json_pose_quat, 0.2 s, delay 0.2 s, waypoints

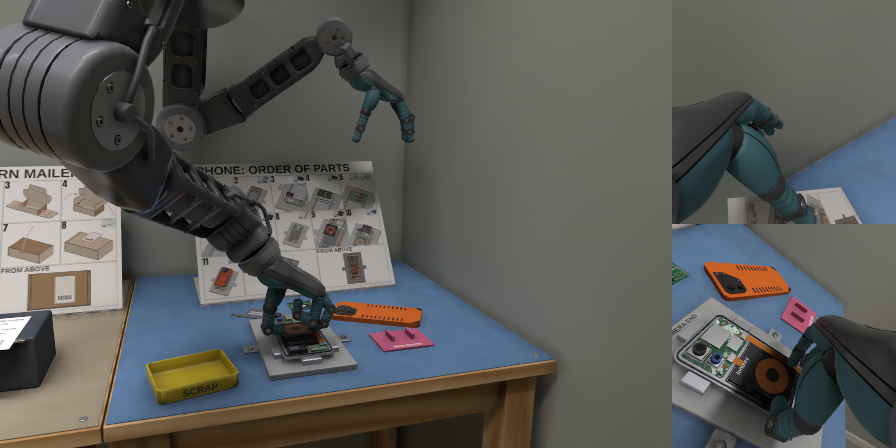R 155 -45 29, -1 0 -100, 100 -2 -1, 25, tips 17 19 107, 16 74 108, 6 45 63, -10 43 56. L 402 220 328, 0 0 -100, -100 0 0, 96, tips 15 12 123, 21 -106 124, 4 -106 125, -13 -107 122. Base. Camera -23 -805 368, 30 93 -20, 95 -30 1
{"right": {"position": [0.155, -0.045, 0.029], "rotation": [0.003, -0.713, -0.701, 0.002], "gripper": 0.025, "thumb": [0.017, 0.019, 0.107], "index": [0.016, 0.074, 0.108], "middle": [0.006, 0.045, 0.063], "ring": [-0.010, 0.043, 0.056]}, "left": {"position": [0.402, 0.220, 0.328], "rotation": [0.000, -0.707, 0.707, 0.000], "gripper": 0.096, "thumb": [0.015, 0.012, 0.123], "index": [0.021, -0.106, 0.124], "middle": [0.004, -0.106, 0.125], "ring": [-0.013, -0.107, 0.122]}, "base": [0.000, 0.000, 0.000]}

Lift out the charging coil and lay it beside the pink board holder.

{"right": {"position": [0.159, -0.047, 0.035], "rotation": [0.004, -0.709, -0.706, 0.002], "gripper": 0.010, "thumb": [0.017, 0.034, 0.103], "index": [0.018, 0.060, 0.102], "ring": [-0.010, 0.043, 0.055]}}
